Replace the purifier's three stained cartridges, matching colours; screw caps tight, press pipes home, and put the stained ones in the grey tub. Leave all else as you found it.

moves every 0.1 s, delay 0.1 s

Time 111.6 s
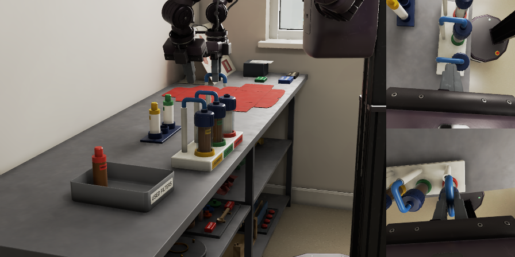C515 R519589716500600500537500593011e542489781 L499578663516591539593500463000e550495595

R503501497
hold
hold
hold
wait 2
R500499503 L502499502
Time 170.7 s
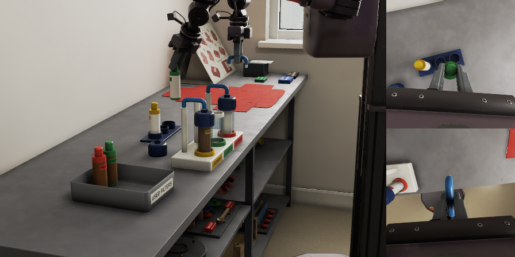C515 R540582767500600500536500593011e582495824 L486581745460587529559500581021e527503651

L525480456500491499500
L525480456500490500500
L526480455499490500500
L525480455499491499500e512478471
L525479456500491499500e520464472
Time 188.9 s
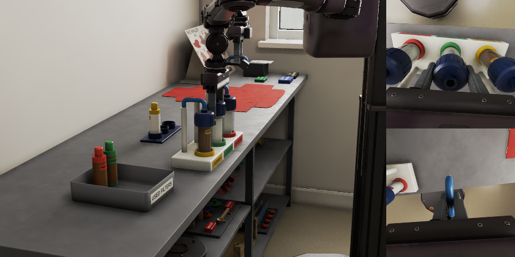C515 R540582767499600500536500593011e582495824 L517608688500600500463500407056e529513621

L501500500501504500500
L501500500501524500492e500493502
L501500500500544500500
L501500500500553500500
L501500500501555500500e500490505
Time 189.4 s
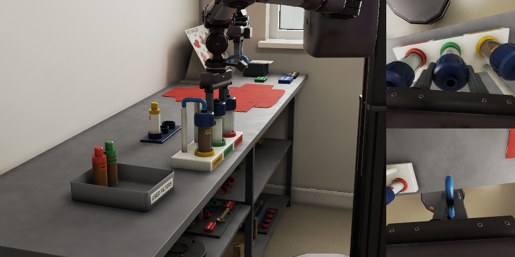C515 R540582767499600500536500593011e582495824 L517609688500600500426500433056e529509622

L501500500501555500500
L501500500501555500500e501488506
L501500500501555500500
L501500500500555500500
L501500500500555500500e501486506
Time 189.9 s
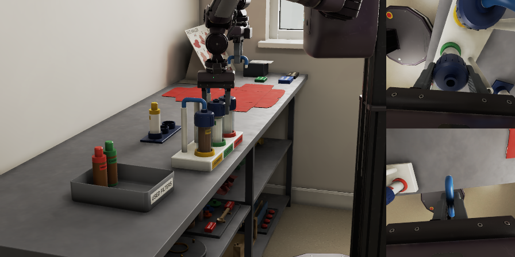C515 R540582767499600500536500593011e582495824 L517609688500600500405500531056e530502625

L501500500501554500500
L501500500500555500500
L501500500500555500500e501487509
L501500500500555500500
L501500500500555500500
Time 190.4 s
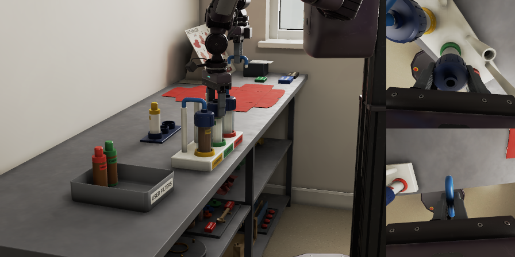C515 R540582767500600500536500593011e582495824 L517609688500600500479500598056e530495630

L501500500500554500500e501495505
L501500500500555500500
L501500500500555500500e500499501
L501500500500555500500
L501500500500555500500e499502499
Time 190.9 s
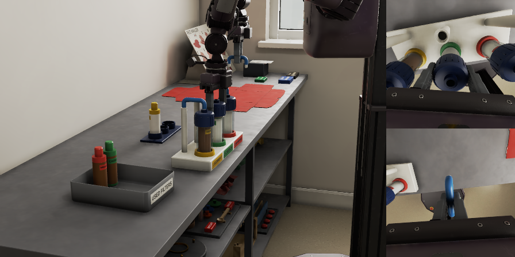C515 R540582767499600500536500593011e582495824 L517609688500600500574500567056e531492632

L501500500500555500500e498505498
L501500500500554500500e498505499
L501500500500555500500
L501500500500555500500e500499501
L501500500500555500500e499502500
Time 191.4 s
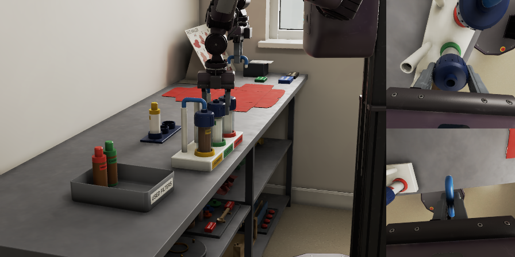C515 R540582767499600500536500593011e582495824 L517609688500600500595500469056e531492632

L501500500500555500500e499502500
L501500500500551500510
L501500500500531500509
L501500500500511500500
hold
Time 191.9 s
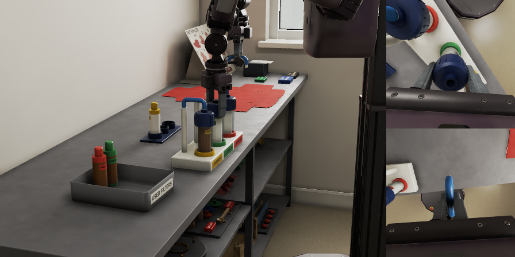C515 R540582767499600500536500593011e582495824 L517609688500600500544500410057e531491633

hold
hold
hold
hold
L501499499501476500500
L501499499501453500500
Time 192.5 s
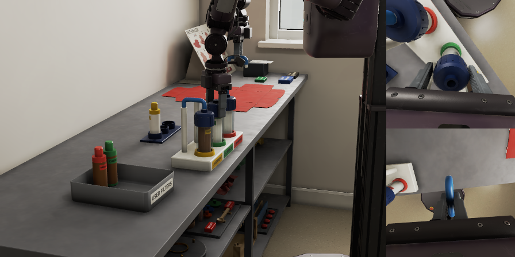C515 R540582767499600500536500593011e582495824 L517609689500600500548500412065e531493631

L501500498500446500500
L501500499500448500500
L501499499500461500500
L501499499500474500500
L501500500500481500500
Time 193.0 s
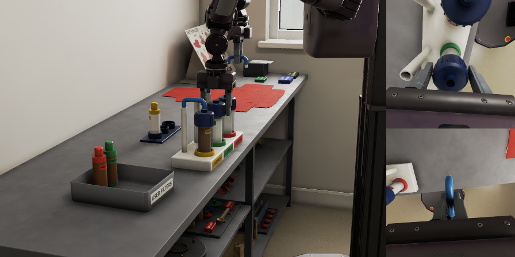C515 R540582767500600500536500593011e582495824 L517609689500600501598500480065e530499627

L501500499500482500500
L501499499500482500500
L501499499500480500500
L501500499500467500500e499506499
L501500499500453500500
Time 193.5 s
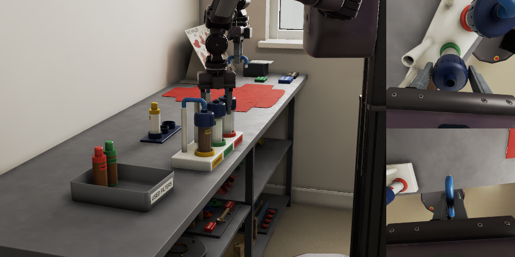C515 R540582767499600500536500593011e582495824 L517609689500600500598500520065e530502625

L501499499500446500500
L501499499500445500500
L501500499500445500500
L501500499500445500500e499511497
L501500499500446500500
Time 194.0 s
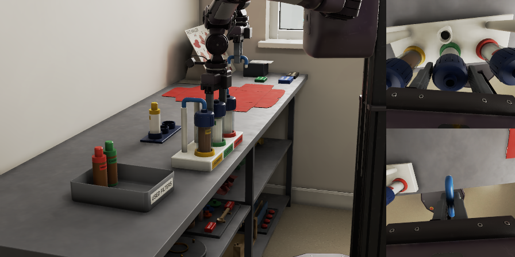C515 R540582767499600500536500593011e582495824 L517609689500600500534500594065e529509622

L501499499500446500500
L501500499500445500500e500503499
L500500499500445500500e500498501
L501499499500445500500
L501499500500445500500e499499502
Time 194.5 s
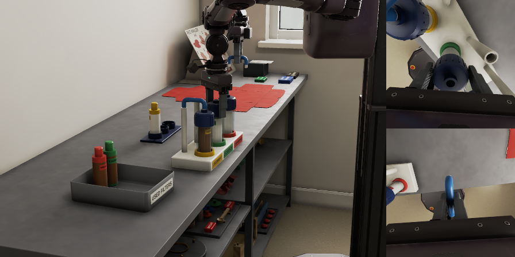C515 R540582767499600500536500593011e582496824 L517609689500600500436500577065e529512621

L501500499500445500500
L501499499500446500500e500502499
L501500499500445499500e499497503
L501499499500448499500
L501499499500461500500e500502498
